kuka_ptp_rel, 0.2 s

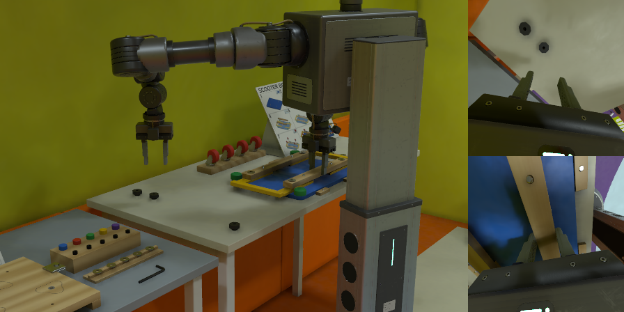R joints 75 10 -119 121 -69 -29 -91, 313 -109 44, 0 0 -100, -94 -34 0, 37. L joints 85 68 -103 111 -74 -8 -80, 410 460 142, 0 0 -100, -53 -85 0, 49. Torso joints 853. Base. Camera -1431 1272 727, 83 -49 -28, -51 -86 0

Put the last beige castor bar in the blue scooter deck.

R: PTP_REL {A1 -0.40, A2 0.01, A3 -0.11, A4 -0.57, A5 0.25, A6 -0.23, A7 -0.57}
R: GRIP(27.5)
